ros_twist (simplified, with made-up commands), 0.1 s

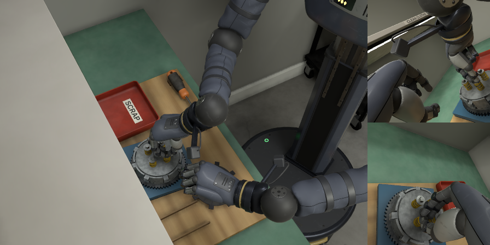R 556 -209 112, -1 0 -100, 43 -90 0, 5, tips 14 38 124, 23 58 125, 7 60 126, -10 42 56, -22 42 51. L 612 -91 181, 15 -60 -79, -19 76 -62, 13, tips 15 -27 124, 15 -66 125, 7 -43 74, -10 -40 66, -21 -39 60. Base. Camera 999 203 1117, -44 -36 -82, -63 78 0

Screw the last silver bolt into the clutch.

right_twist: {linear: {x: 0.000, y: 0.000, z: 0.000}, angular: {x: 0.00, y: 0.00, z: 0.00}}
right_gripper: {position: 0.000}
right_thumb: {thumb_x: -0.001, thumb_y: -0.022, thumb_z: 0.013}
right_index: {index_x: 0.000, index_y: 0.000, index_z: 0.000}
right_middle: {middle_x: 0.000, middle_y: 0.000, middle_z: 0.000}
right_ring: {ring_x: 0.000, ring_y: 0.000, ring_z: 0.000}
right_little: {little_x: 0.000, little_y: 0.000, little_z: 0.000}
left_twist: {linear: {x: 0.000, y: 0.000, z: 0.000}, angular: {x: 0.00, y: 0.00, z: 0.00}}
left_gripper: {position: 0.013}
left_thumb: {thumb_x: 0.000, thumb_y: 0.000, thumb_z: 0.000}
left_index: {index_x: 0.000, index_y: 0.000, index_z: 0.000}
left_middle: {middle_x: 0.000, middle_y: 0.000, middle_z: 0.000}
left_ring: {ring_x: 0.000, ring_y: 0.000, ring_z: 0.000}
left_little: {little_x: 0.000, little_y: 0.000, little_z: 0.000}
cmd_vel: {linear: {x: 0.000, y: 0.000}, angular: {z: 0.00}}
